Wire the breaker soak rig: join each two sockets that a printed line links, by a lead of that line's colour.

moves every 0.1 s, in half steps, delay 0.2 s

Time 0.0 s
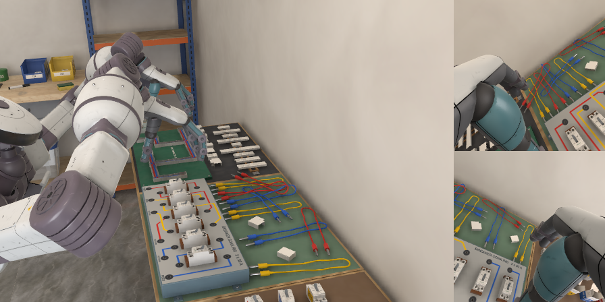C523 R461624544499600500599501514119t521486652i530630654m506630655e435602430 L446628648501600501401501486119t521514652i530370654m506370654e349637710

hold
Li499500500m500502500
Li497500500m500524498
Li494500500m500553482
Li493500499m502567454
Lm503550448
Lm502523462
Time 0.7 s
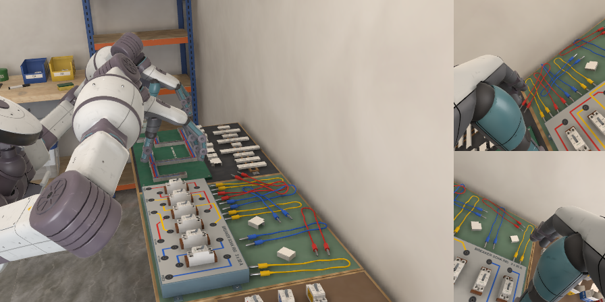C523 R461624544499600500599501514119t521486652i530630654m506630655e435602430 L446628648501600501401501486097t521514652i524371653m506422636e349637710

Lm501506484
Lm500503491
Lm500501494
Ri499500500m500498500
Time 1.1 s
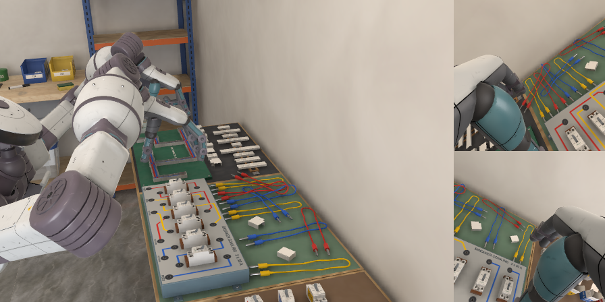C523 R461624544499600500599501514119t521486652i530630654m506630655e435602430 L446628648501600501401501486084t522514652i522374654m508445598e349637710

Ri497500500m500476498
Ri494500500m501446482
Ri493500499m502432454
Rm502450448
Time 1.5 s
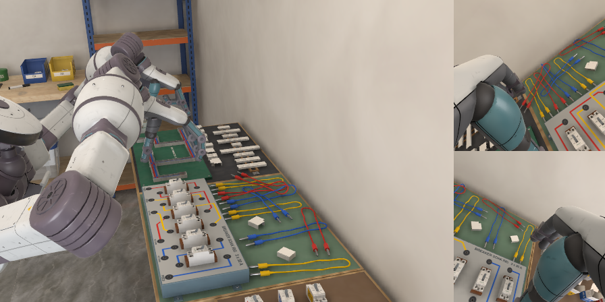C523 R461624544499600500599501514110t521486652i527630653m506605651e435602430 L446628649501600501401501486083t522514652i522374654m508446593e349637710

Rm502477461
hold
Rm501498492
Ri499499500m500500494 Li499501500
